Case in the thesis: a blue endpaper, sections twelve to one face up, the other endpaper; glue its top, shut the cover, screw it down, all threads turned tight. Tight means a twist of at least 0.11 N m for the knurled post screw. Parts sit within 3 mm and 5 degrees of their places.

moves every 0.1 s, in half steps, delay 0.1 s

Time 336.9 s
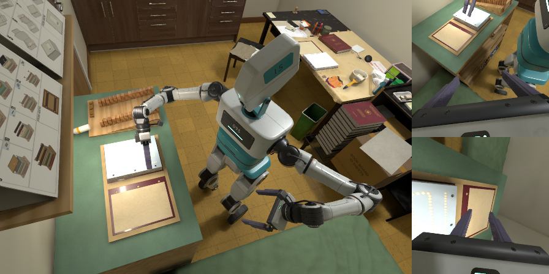C554 R454754380519573435524432431051e465736488 L568725329453581536550490586128e668688329

R533514409534494500500
R540520413533496504500
R544524418533498507500
R549530422534498511500
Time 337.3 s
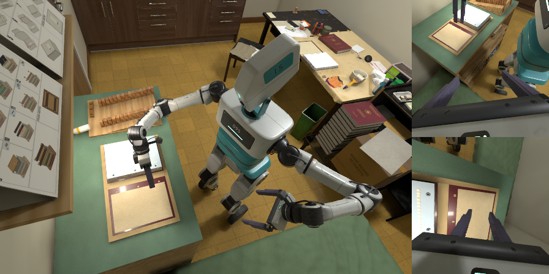C554 R461758360522588457527452416051e462729456 L568725329453581536550490586128e668688329

R553534426533498515500
R553540432533498521500
R550542440533500524500
R545542449530500529500
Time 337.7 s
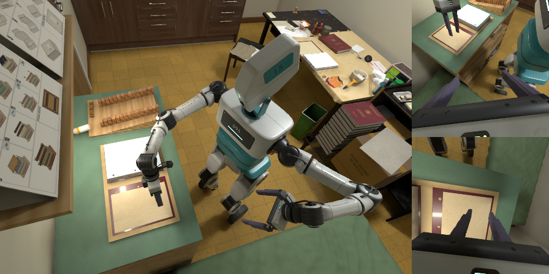C554 R472765344513598483532479407051e472720427 L568725329453581536550490586128e668688329

R538540459524500532500
R527530470517500528500
R515520481512500523500
R507510490504500513500
